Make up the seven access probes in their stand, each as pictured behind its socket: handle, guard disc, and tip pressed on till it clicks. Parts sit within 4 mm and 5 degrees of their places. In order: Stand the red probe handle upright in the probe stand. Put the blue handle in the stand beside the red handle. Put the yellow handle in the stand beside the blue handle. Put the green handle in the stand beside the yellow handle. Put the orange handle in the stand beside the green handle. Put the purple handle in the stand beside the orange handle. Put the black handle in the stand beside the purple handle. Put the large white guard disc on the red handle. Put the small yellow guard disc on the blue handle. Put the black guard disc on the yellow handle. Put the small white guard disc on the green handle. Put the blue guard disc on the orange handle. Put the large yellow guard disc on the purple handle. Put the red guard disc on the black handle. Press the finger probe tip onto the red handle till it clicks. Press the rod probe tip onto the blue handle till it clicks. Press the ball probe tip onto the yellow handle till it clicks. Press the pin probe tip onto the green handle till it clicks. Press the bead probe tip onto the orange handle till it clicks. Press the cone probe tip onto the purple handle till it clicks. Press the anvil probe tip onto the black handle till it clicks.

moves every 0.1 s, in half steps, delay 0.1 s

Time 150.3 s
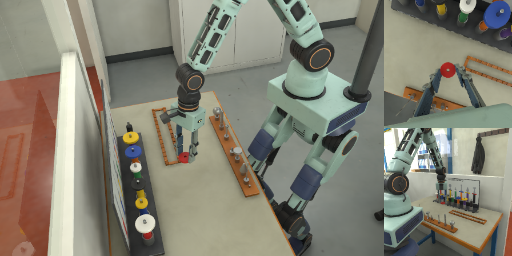C542 R487706453490599489425500566043e543569487

R415470563
R417474562
R415476563
R415478563
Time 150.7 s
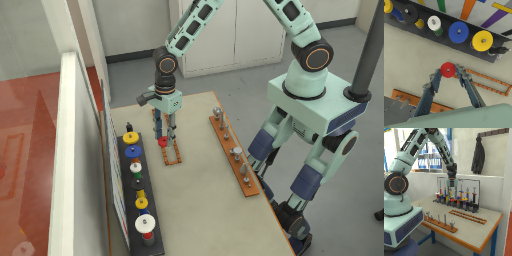C542 R466699468490599489425499566043e537572495

R414478561
R414480561
R416484560
R423486556
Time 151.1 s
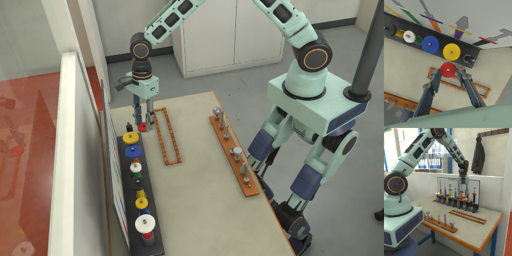C542 R448694482490599490425500566043e530578501

R435492548
R451500537
R464506526
R481512512
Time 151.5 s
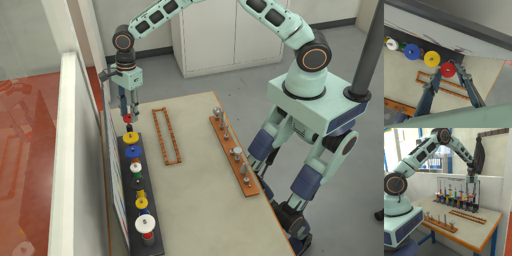C542 R435693492490599490425499566043e522586506

R495514504
hold
R500502500
hold
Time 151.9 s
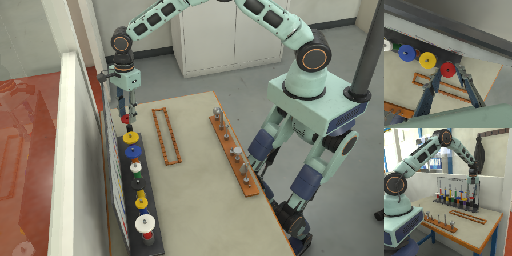C542 R434695493489599490425499566043e520588507

hold
R500504500
R500508500
R500514500
R502518499
R502522499
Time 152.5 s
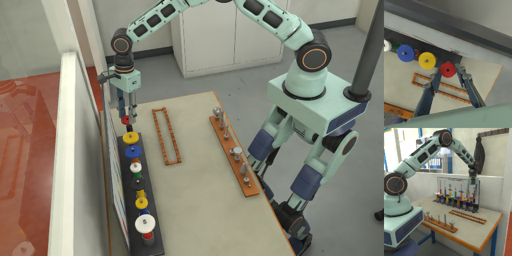C542 R434697493489599490425499566043e520589507

R500524500
R500522500
R500514500
hold
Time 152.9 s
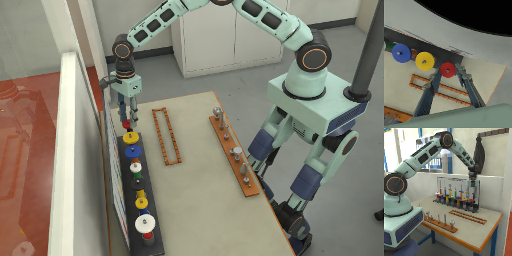C542 R434702493490599490425499566043e518591507

hold
R500500500500500500510
hold
hold
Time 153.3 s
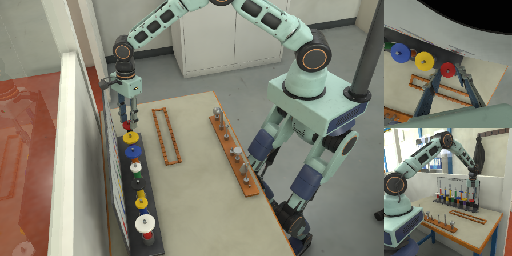C542 R434702493490599490425499566043e518591507

hold
hold
R503490503
R509478508500502500500
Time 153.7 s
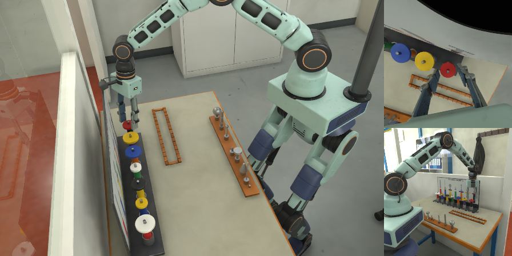C542 R434702493490599490425499566053e518591507

R531466519
R556460531
R577460537500498500500
R590462539
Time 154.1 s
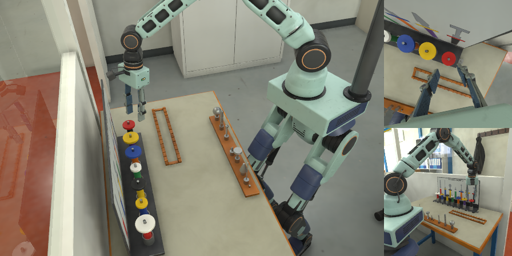C542 R443695498489599490425498566053e525583509

R599466540500496500500
R603470539
R604474536501498497500
R602476537501498496500
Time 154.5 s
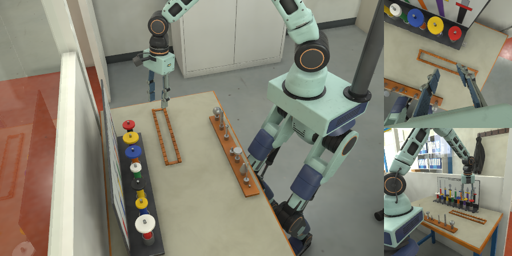C542 R462689505488599490424497565053e542569512

R604478538
R604480536
R598484532
R591488530
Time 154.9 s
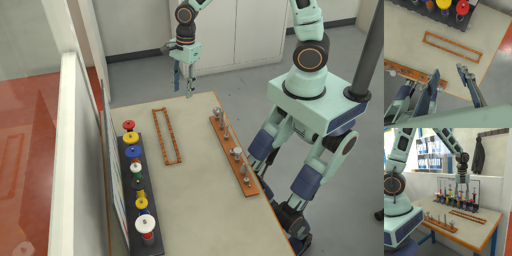C542 R487683514489599490423498564053e560559512

R575494525499502498500
R556500518499504498500
R535504512501504497500
R521506508
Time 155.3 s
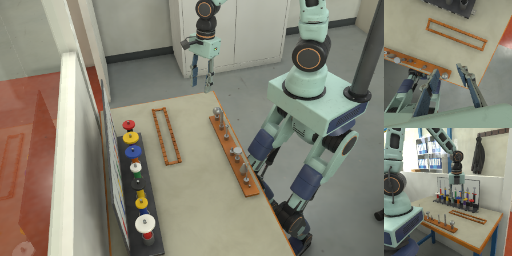C542 R502682518489599490425498566053e573555510

R509506503
hold
hold
hold
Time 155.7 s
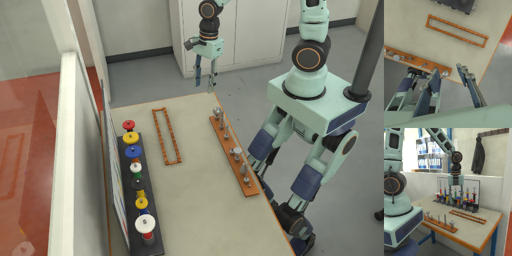C542 R504683519489599491425498566053e574555509

B499502500
B496508500
B492517500
B489524500
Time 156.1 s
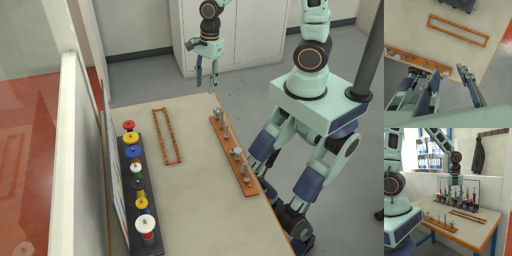C542 R506683518490599490425499566053e575555509

B488528500
B488528500
B490525500
B492519500
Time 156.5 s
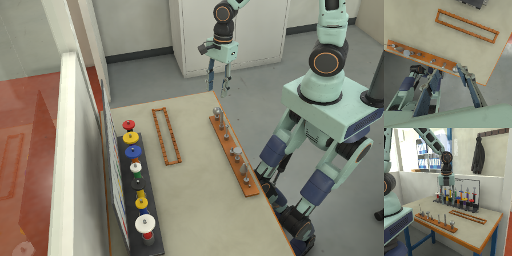C542 R517683511490599491425498566053e586555502

B496510500
hold
hold
hold
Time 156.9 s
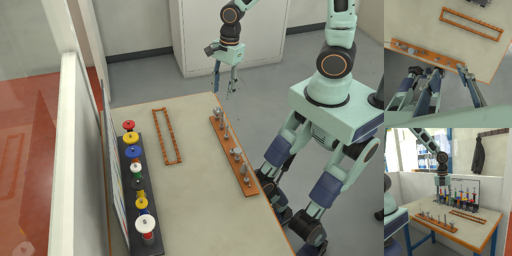C542 R520683508489599491425498566053e591555499

hold
hold
R500510500500498500476
R500520500500494500500
R502530499500488500500
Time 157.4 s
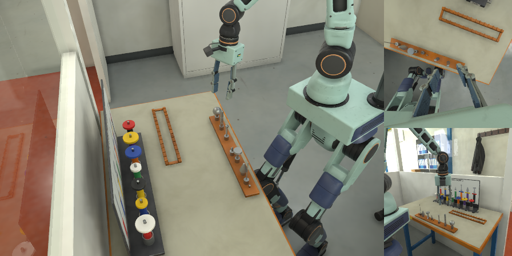C542 R520684509490599491425498566051e590555499

R502536499499484498500
R501534497499484498500
R499528498500486500500
R500528500500488500500
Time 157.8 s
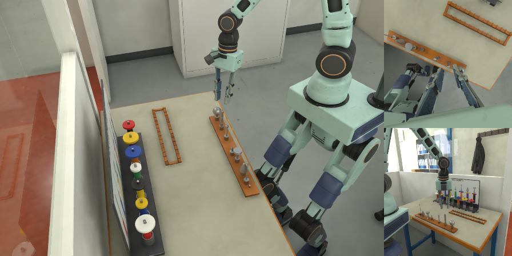C542 R520691508492599489418499557029e584557502

R501528502500492500500
R498522501
R500516500500498500500
R500508500
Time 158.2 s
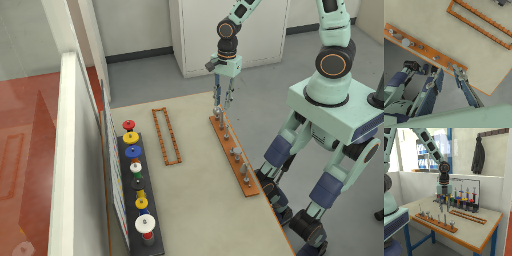C542 R520697508492599489415500552029e579559505

hold
hold
hold
hold
R500512500
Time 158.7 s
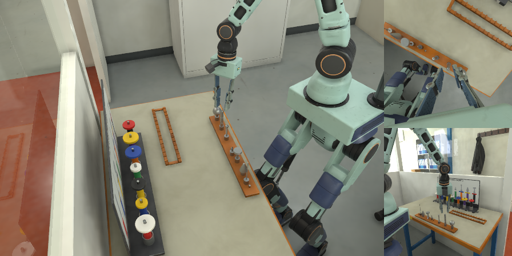C542 R520698508493599489414499552029e578559505

R500526500
R500548500501502502500
R502566499
R502572499
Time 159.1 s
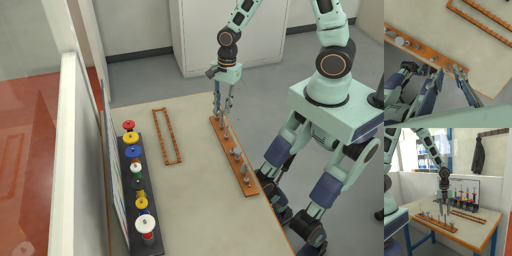C542 R520706508492599489415499552029e574561507

R500568500
R500558500
R500546500
R500530500
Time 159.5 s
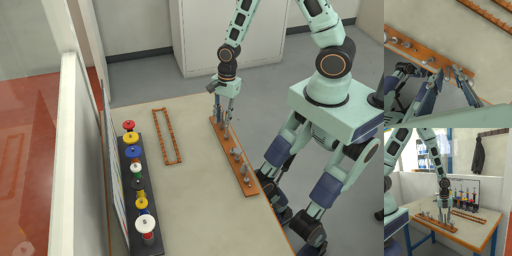C542 R520720508492599489415499552029e561569513

R500516500
R500508500
hold
hold
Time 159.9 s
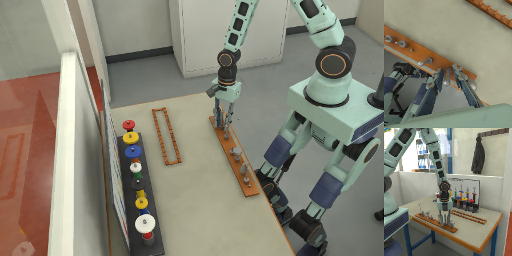C542 R520723508492599489415499552029e558572515

R500498500
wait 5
R499500498500500500471
hold
R500500500
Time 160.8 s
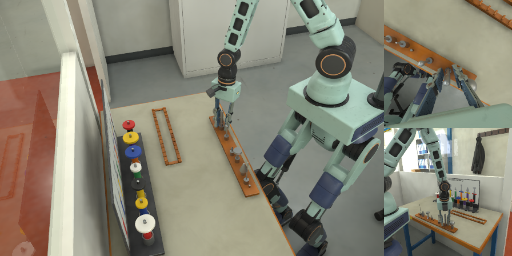C542 R520723508492599489415499552029e558572515

hold
hold
hold
hold
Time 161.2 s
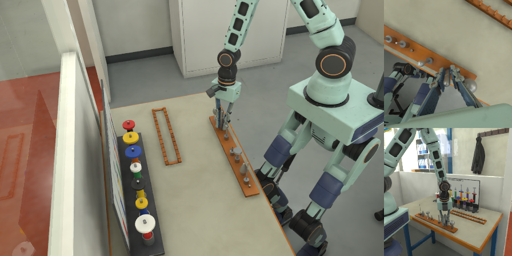C542 R520723508492599489415499552017e558572515

hold
R500486500
R499472496
R493460483500496500500
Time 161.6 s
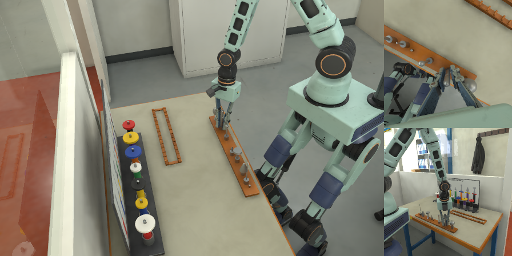C542 R520722508492599489415499552016e559571514

R481454466500490500500
R469454441500490500500
R459458418499492498500
R455464409499494498500
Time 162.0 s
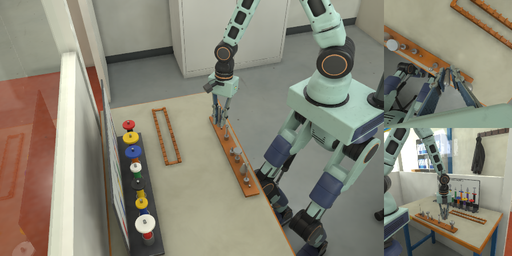C542 R518714503492599489413498549016e564566507

R453468406500496500500
R455474405500498500500
R455476405
R453478404500500500500
